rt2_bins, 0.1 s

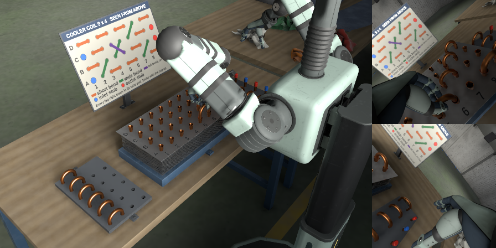R 466 -379 1116, 0 1 -100, 100 1 0, 81, tips 13 -10 103, 18 89 104, 3 90 105, -11 90 102. L 413 12 1042, -8 -20 -98, -100 5 7, 7, tips 11 -15 106, 18 -34 97, 4 -34 94, -8 -27 57. Base. Camera -271 883 1838, 51 -59 -63, -75 -66 0

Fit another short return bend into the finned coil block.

0 128 128 128 128 128 128 0 128 128 128 128 128 128 128 128 128 128 128 128 128 128 125 128 128 128 255 128 128 128 128 128 128 128 128 128 128 128 128 128 128 128
